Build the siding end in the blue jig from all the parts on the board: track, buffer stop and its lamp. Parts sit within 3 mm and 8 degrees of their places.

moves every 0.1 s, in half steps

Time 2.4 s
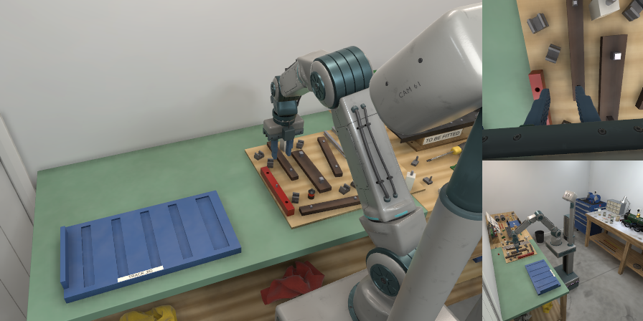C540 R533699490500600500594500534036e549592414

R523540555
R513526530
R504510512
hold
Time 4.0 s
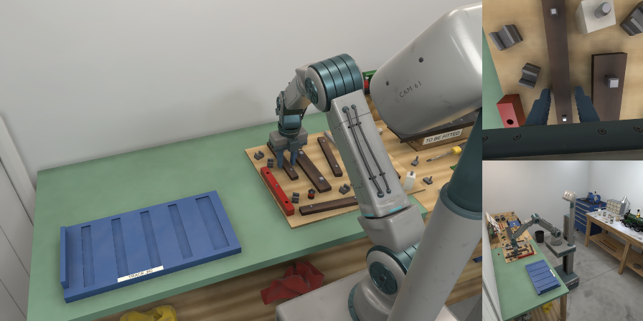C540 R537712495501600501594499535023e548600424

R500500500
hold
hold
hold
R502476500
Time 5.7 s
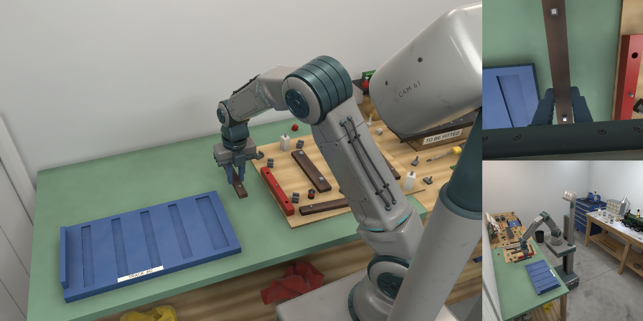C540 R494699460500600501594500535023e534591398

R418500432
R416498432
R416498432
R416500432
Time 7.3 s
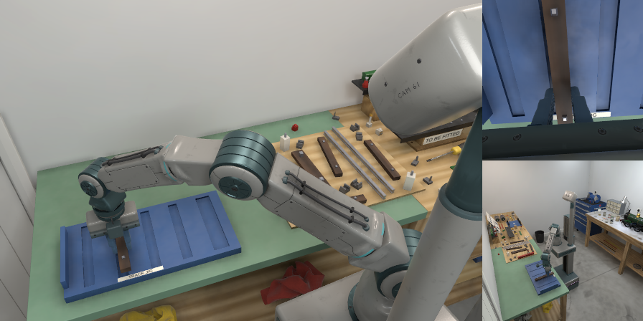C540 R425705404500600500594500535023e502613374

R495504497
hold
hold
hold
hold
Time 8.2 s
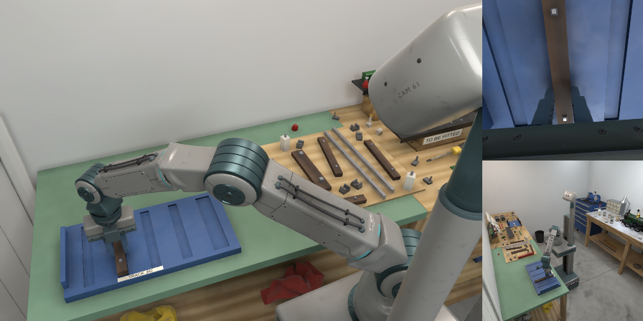C540 R423709405500600501594499534023e500617375

R500512500
R500510500
hold
hold
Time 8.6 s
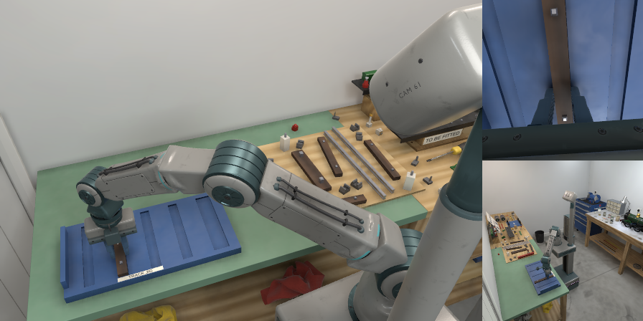C540 R423711406500600502594500534023e499618375

R500502500500500500510
hold
hold
hold
hold
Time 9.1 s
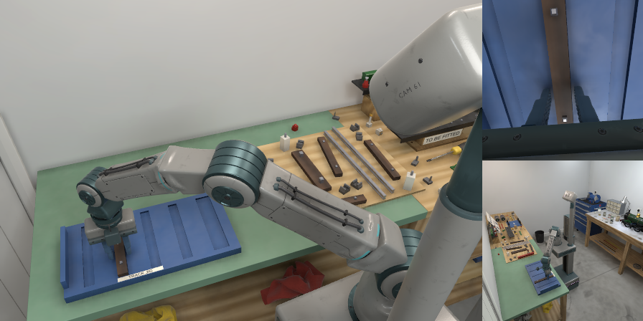C540 R423711406500600502594500534033e499618375

hold
R502474500
R509452503500504500500
R538450512502516500500
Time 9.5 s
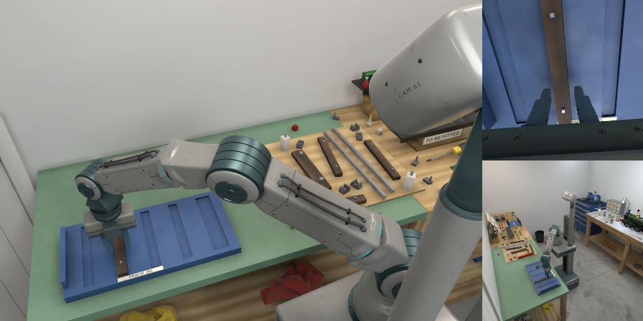C540 R424706406500600502595500533033e501615375

R572464523502528500503
R592478530502534500500
R598488531502534500500
R600496531502534500500
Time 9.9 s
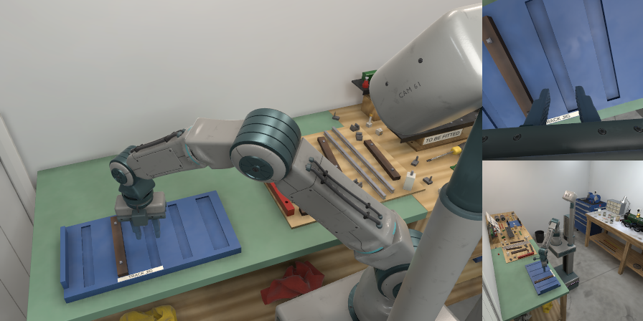C540 R442701412500600503600500510036e512601373

R600498531502536500500
R600498531504536499500e545458489
R600498531504534499500e543464489
R600500531504534497500e542466495
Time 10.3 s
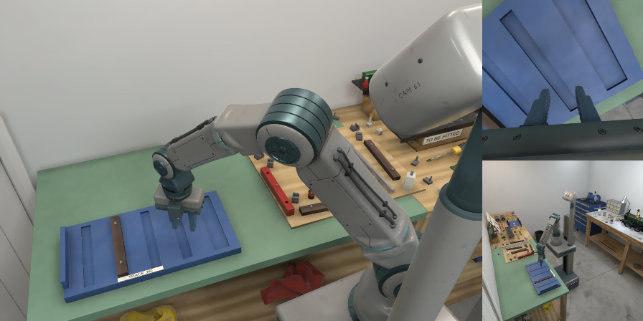C540 R467700419501600506598500480036e522591372

R600500533502536498500e540470500
R600500533502536498500
R600500531504534497500
R600500533504534497500
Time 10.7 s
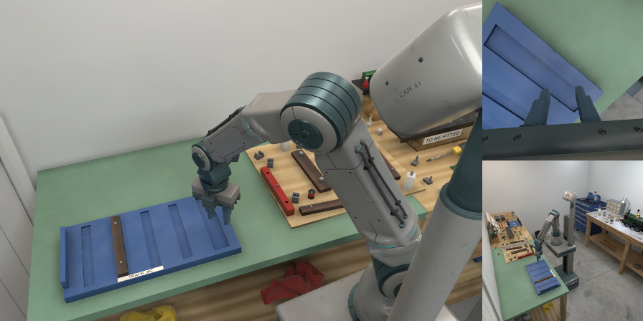C540 R486700425503600507591500458036e532585372

R600500533502536498500
R600500531502536498500
R600500531504534497500
R600500531504534497500
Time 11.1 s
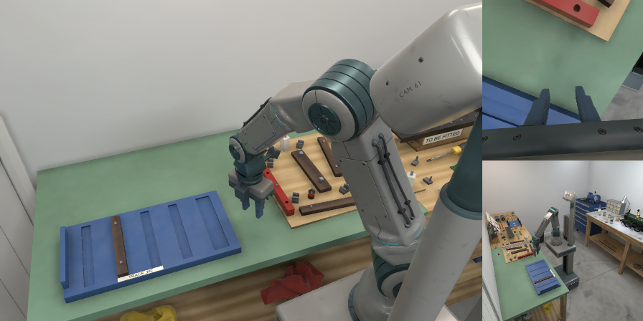C540 R511700433506600508574501433036e540581374

R600500531502534498500
R600500531502534498500
R600500531502536498500
R600502531501536496500
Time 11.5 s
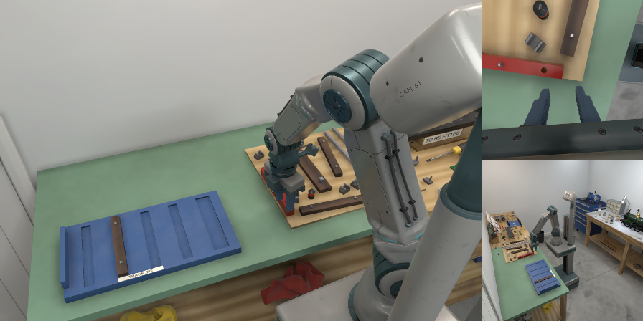C540 R533700439509599506553500415036e547578377

R600504531501534496500
R600506531501534496500e503504522
R596506532502534498500e498506525
R575510525502526498500e496506527
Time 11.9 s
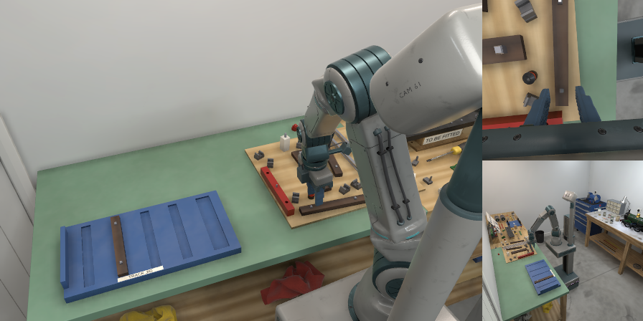C540 R555701446513599505530501405036e548579382

R553514516502514498500
R528510508500506498500
hold
hold
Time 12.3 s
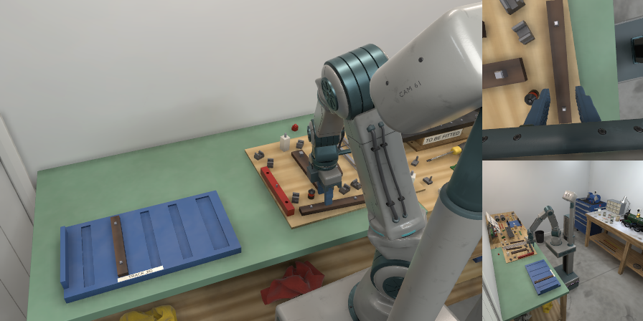C540 R560703447514599504526500403036e548580386

hold
R498516500502500500500
R496534501
R496538501
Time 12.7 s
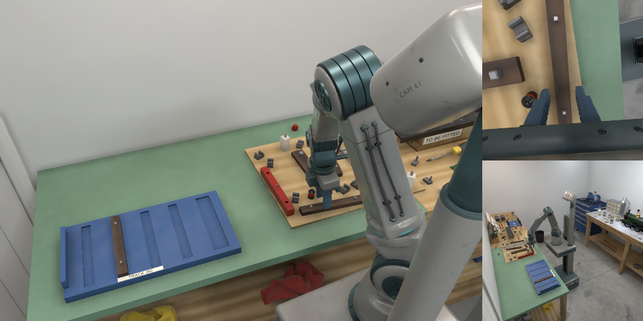C540 R559708447514599505526501403036e545581388

R498532500
R500520500502500500500
R500512500
R500504500500500500500
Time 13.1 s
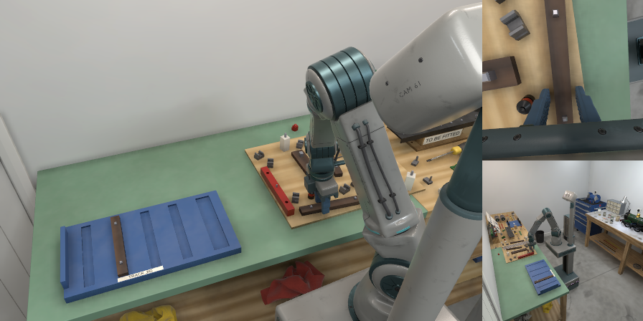C540 R559712447514599505526501403036e543584391

hold
R500500500
R500500500500500500464
hold
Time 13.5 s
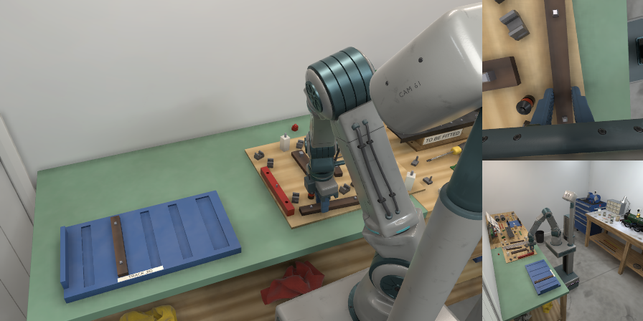C540 R559712448514599505526501403023e543584391

hold
hold
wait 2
R500474500
R493450497500498500500
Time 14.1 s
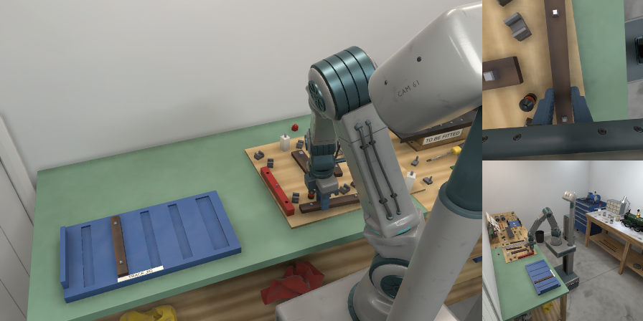C540 R559708448514599505526501403023e544583390

R463448486500486500500
R428460477500474498500
R404474470500468498500
R398486467500466500500
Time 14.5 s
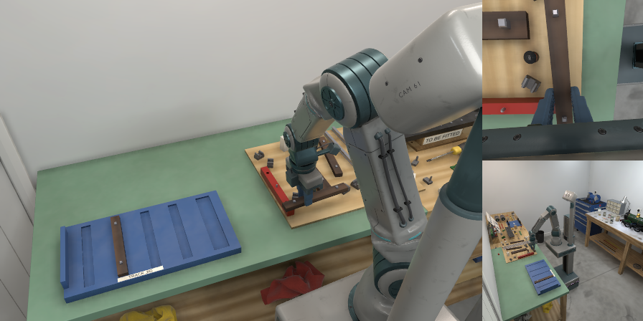C540 R542700442514599508544501410023e547579379

R397494465498468500500
R395496466498468500500
R393498466500468500500
R395498466500468502500
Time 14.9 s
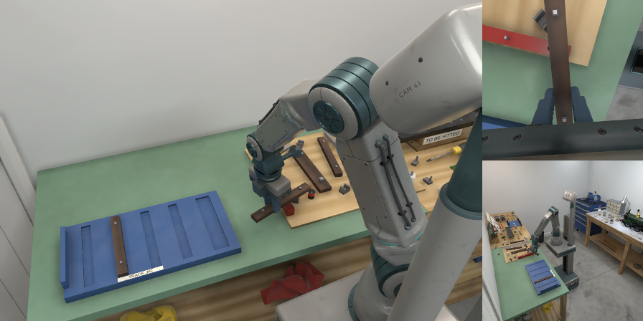C540 R519700435512599511565500424023e542580373

R395498466500468502500
R396500468500468500500
R393500466500466500500
R393500466498466502500e459522482
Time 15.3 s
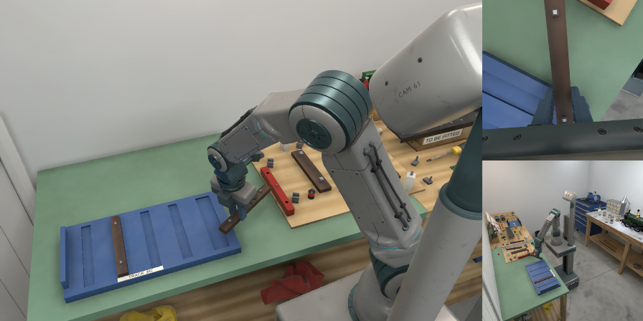C540 R496700428509599513582500443023e535583369

R395498466498468502500e459524482
R395500466500468500500e460524488
R395500466500468500500e460526492
R396500468500468502500
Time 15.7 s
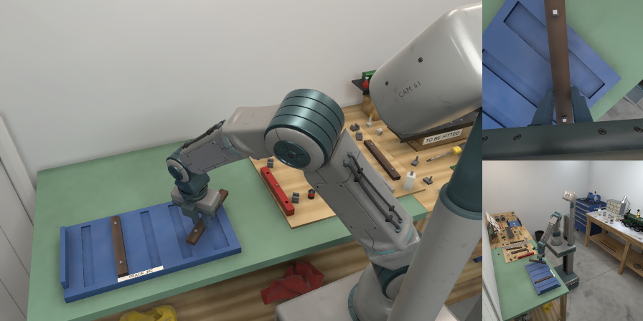C540 R475700421506599514592500461023e525589366

R396498468500468502500
R395498466500468500500
R393500466500468500500
R393500466500468502500
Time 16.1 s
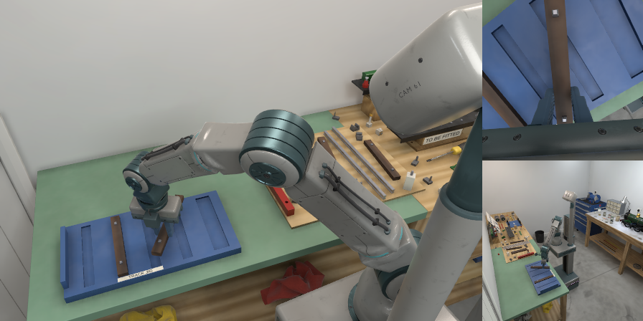C540 R449700413502599515599500488023e515597365

R396500468500468502500
R395502466500468500500
R393504466500468500500
R393506466500466502500
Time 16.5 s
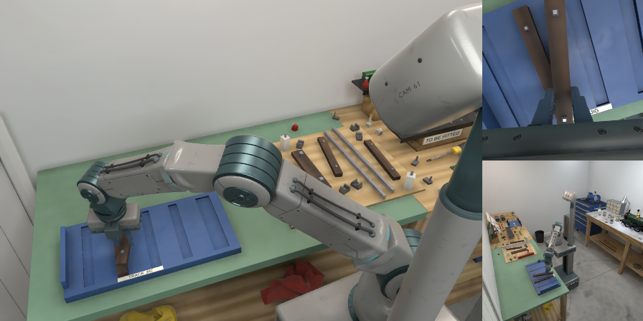C540 R425700405499599515599499513023e505609366

R396510468498466502500
R400514469500470502500
R421522476500478502500
R449524484500486502500
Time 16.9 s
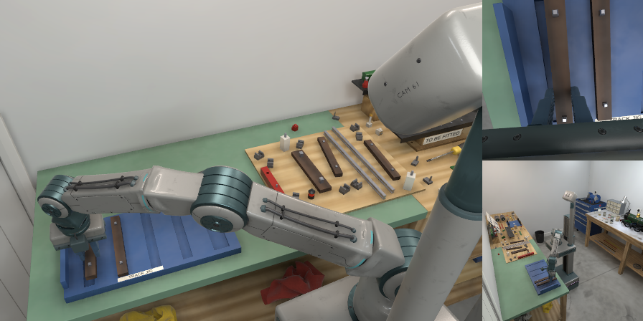C540 R406705399496599515595499532023e494627369

R477514494500492502500
hold
hold
hold
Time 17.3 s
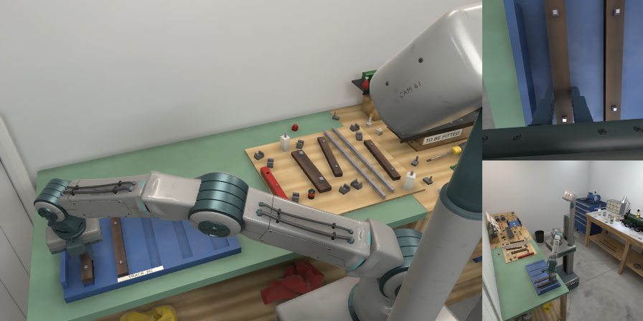C540 R405706399495599515594500534023e492631370

R498508500
R498518500
R498520500
R500514500
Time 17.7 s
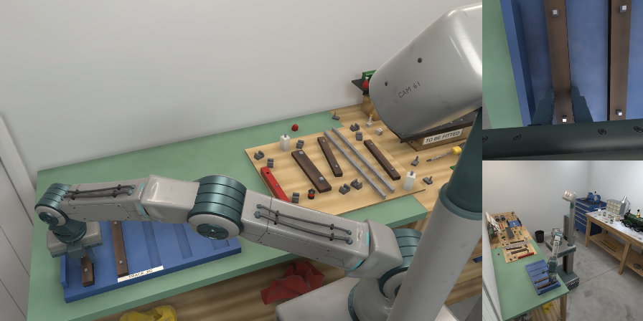C540 R404709399495599515594500534023e491633370

R502510500
R502510500
hold
hold
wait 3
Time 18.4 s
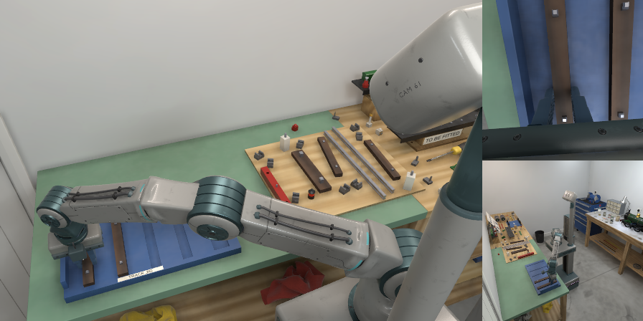C540 R404711399495599515594500534023e491633370

R500502498500500500510
hold
hold
hold
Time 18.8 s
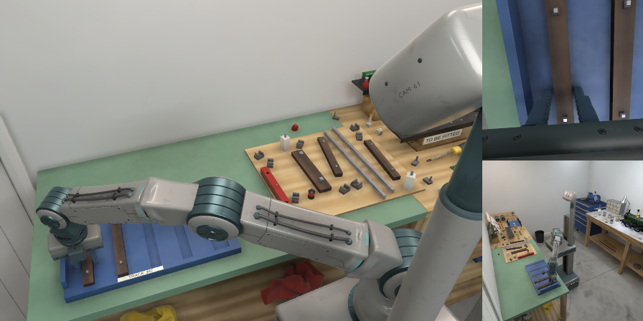C540 R404711398495599515594500534033e491633370

R502498502
hold
hold
hold
R500474500
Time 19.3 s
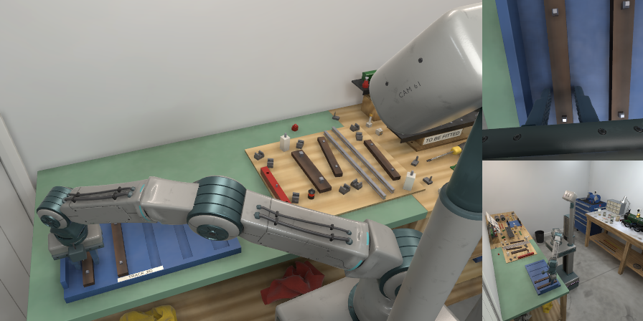C540 R404711398495599515594500534033e491633370

R507450503
R536446521498502500500
R569460540498504500503
R589476553498504500500e551408502
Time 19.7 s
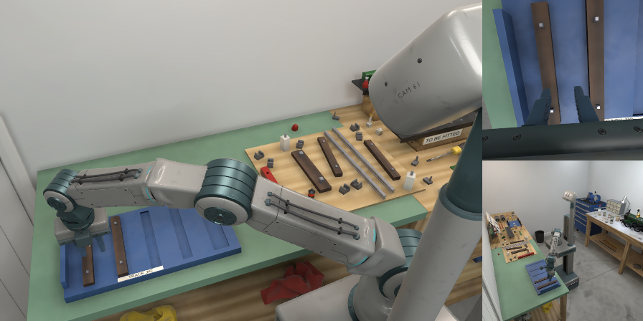C540 R412701403495599514594500533035e497621370

R594488556498502498500
R594494556498502498500
R594496556498504498500
R596496556498504498500
